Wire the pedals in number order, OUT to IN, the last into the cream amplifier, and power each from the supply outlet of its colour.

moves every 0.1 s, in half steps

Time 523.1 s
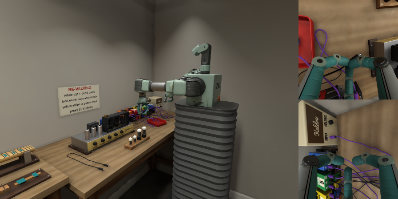C510 R548578681479582553529557423020t500482633i516509632m485509633e622502669 L485591586499594465477466409001t500508630i508499634m492498634e487524536

L490498497486546501500
L490498500486544501500
L491498504484544499500
L489498506483544500500
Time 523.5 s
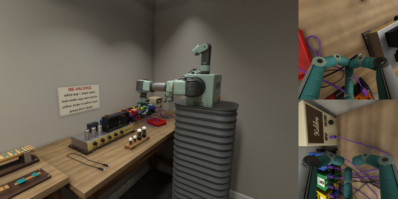C510 R548578681479582553529557423020t500482633i516509632m485509633e622502669 L483591587489591459455459421001t500508630i508499634m492498634e489524540

L490498507483544500500
L492498509480544500500
L493498510480544500500
L493498510478544501500
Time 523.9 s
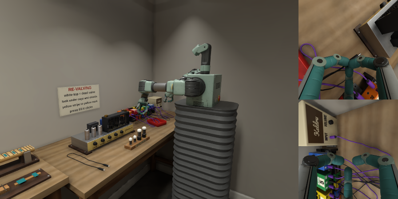C510 R548578681479582553529557423020t500482633i516509632m485509633e622502669 L481591589478586453437451439001t500508630i508499634m492498634e493526546

L493498510478544501500
L493498510478544501500
L494498512478544501500e530506530
L494498512477544500500e531502532
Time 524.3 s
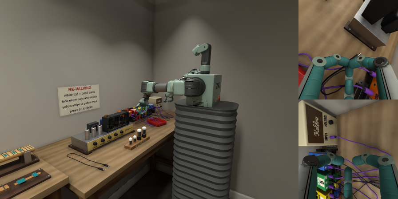C510 R548578681479582553529557423020t500482633i516509632m485509633e622502669 L479591591466580450425445463001t500508630i508499634m492498634e498528550

L493496510476544501500
L493496510476544501500
L493498510477544502500
L494500509477544502500e519512516
